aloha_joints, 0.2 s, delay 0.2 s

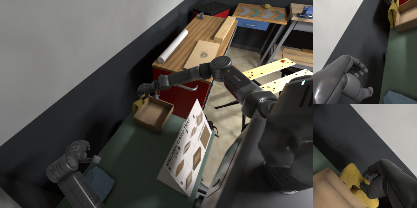R joints 83 45 -109 76 62 -17 30, 635 -257 952, 24 4 -97, 89 39 24, 3, tips 17 43 122, 20 62 126, 4 60 125, -12 55 122, -27 57 109. L joints 38 19 -12 84 43 -78 -30, 588 205 989, 14 0 -99, -75 66 -10, 39, tips 15 -20 124, 21 -74 126, 4 -74 125, -12 -75 122, -27 -77 109. Torso joints 397. Base. Camera 135 215 1689, 41 -50 -76, -80 -60 -2
[0.670, 0.331, -0.202, 1.464, 0.744, -1.368, -0.526, 0.41, 0.015, -0.020, 0.124, 0.021, -0.074, 0.126, 0.004, -0.074, 0.125, -0.012, -0.075, 0.122, -0.027, -0.077, 0.109, 1.453, 0.792, -1.904, 1.320, 1.080, -0.301, 0.531, 0.03, 0.017, 0.043, 0.122, 0.020, 0.062, 0.126, 0.004, 0.060, 0.125, -0.012, 0.055, 0.122, -0.027, 0.057, 0.109, 0.397, 0.000, 0.000, 0.000]

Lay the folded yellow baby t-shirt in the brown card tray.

[0.670, 0.331, -0.202, 1.463, 0.744, -1.368, -0.526, 0.41, 0.015, -0.020, 0.124, 0.021, -0.074, 0.125, 0.004, -0.074, 0.125, -0.012, -0.075, 0.122, -0.027, -0.077, 0.109, 1.431, 0.817, -1.883, 1.358, 1.027, -0.315, 0.567, 0.00, 0.018, 0.062, 0.113, 0.020, 0.045, 0.119, 0.004, 0.053, 0.122, -0.012, 0.056, 0.122, -0.027, 0.057, 0.109, 0.397, 0.000, 0.000, 0.000]
